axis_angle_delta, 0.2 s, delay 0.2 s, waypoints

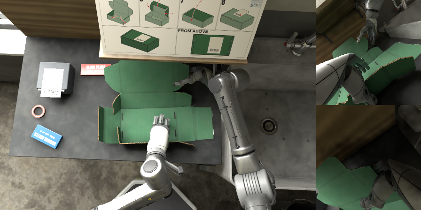R 691 -106 87, -14 93 -34, 61 -19 -77, 69, tips 12 8 133, 25 94 135, 6 93 135, -11 94 131. L 488 -50 27, 21 -2 -98, -97 9 -21, 80, tips 11 -3 134, 25 -99 135, 6 -99 136, -11 -100 131. Base. Camera 381 -25 1079, 20 0 -98, 1 -100 1

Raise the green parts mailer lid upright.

right position: 0.0 2.0 0.1; rotation: 0.04 0.06 1.00 1.0; gripper: 6.6; thumb: 0.0 0.3 0.1; index: 0.0 -0.2 0.0; middle: 0.0 -0.2 0.0; ring: 0.0 -0.2 0.0
left position: 0.0 0.0 0.0; rotation: -0.11 -0.56 -0.82 0.4; gripper: 8.0; thumb: 0.1 -0.1 0.0; index: 0.0 0.1 0.0; middle: 0.0 0.0 0.0; ring: 0.0 0.0 0.0
base: 0.0 0.0 0.0
